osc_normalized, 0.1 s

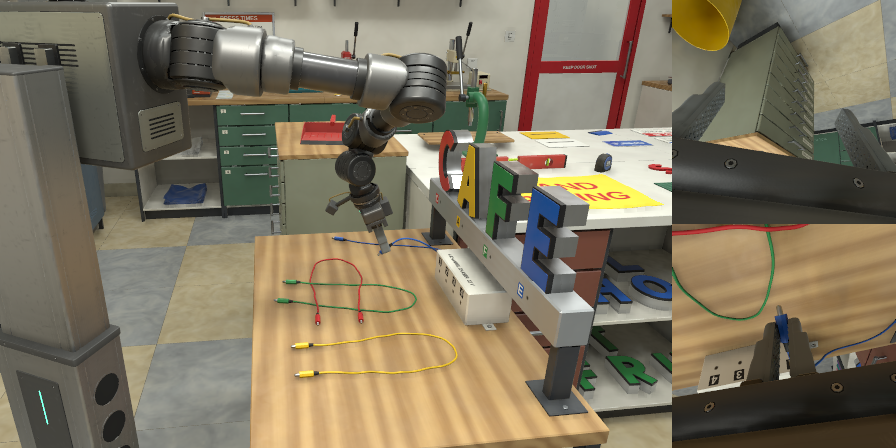R 383 -508 107, 18 -30 -93, 89 46 3, 10. L 558 256 275, 44 -12 -89, 26 97 0, 110. Base. Camera -740 -818 637, 86 33 -38, 36 -93 0

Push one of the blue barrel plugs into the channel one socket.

[0.010, -0.025, -0.001, 0.068, -0.113, -0.297, 1.00, 0.000, 0.000, 0.000, 0.000, 0.000, 0.000, -1.00, 0.000, 0.000, 0.000]
